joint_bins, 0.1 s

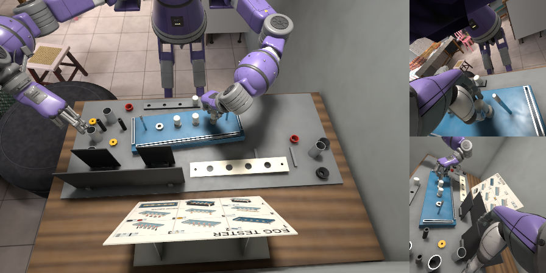R joints 113 55 -66 67 106 -82 -46, 593 -317 233, 0 0 -100, 53 85 0, 96, tips 15 -12 123, 23 106 124, 6 106 125, -10 40 66. L joints 111 32 -88 70 121 -97 -106, 498 129 106, 0 -1 -100, 82 57 -1, 21, tips 15 -27 125, 24 -63 125, 6 -63 125, -10 -43 56. Torso joints 411. Base. Camera 989 58 797, -49 4 -87, 6 100 1

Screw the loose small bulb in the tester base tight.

128 128 128 128 128 128 128 255 128 128 128 128 128 128 128 128 128 128 128 128 129 142 126 146 128 155 163 66 128 128 128 128 128 128 128 128 128 128 128 128 127 128 128 128
